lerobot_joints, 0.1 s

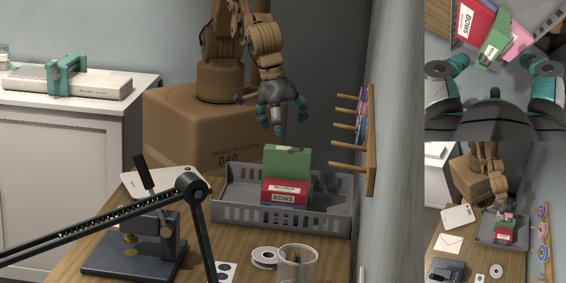R joints 22 21 130 14 84 -158, 522 -147 229, 18 18 -97, -71 71 0, 86, tips 0 -55 120, 46 26 120, -46 26 120. Torso joints 59. Camera 1808 -1233 821, -77 52 -36, 55 83 3
{"j1.pos": 22.4, "j2.pos": 20.9, "j3.pos": 129.5, "j4.pos": 13.6, "j5.pos": 84.4, "j6.pos": -158.1, "grip.pos": 65, "thumb_x.pos": 0.0, "thumb_y.pos": -54.6, "thumb_z.pos": 119.6, "index_x.pos": 45.6, "index_y.pos": 26.3, "index_z.pos": 119.6, "middle_x.pos": -45.6, "middle_y.pos": 26.3, "middle_z.pos": 119.6, "t1.pos": 58.5}

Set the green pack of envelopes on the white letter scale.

{"j1.pos": 22.1, "j2.pos": 21.7, "j3.pos": 130.5, "j4.pos": 13.9, "j5.pos": 84.2, "j6.pos": -158.0, "grip.pos": 58, "thumb_x.pos": 0.0, "thumb_y.pos": -48.6, "thumb_z.pos": 118.6, "index_x.pos": 39.6, "index_y.pos": 23.3, "index_z.pos": 118.6, "middle_x.pos": -39.6, "middle_y.pos": 22.3, "middle_z.pos": 118.6, "t1.pos": 58.6}
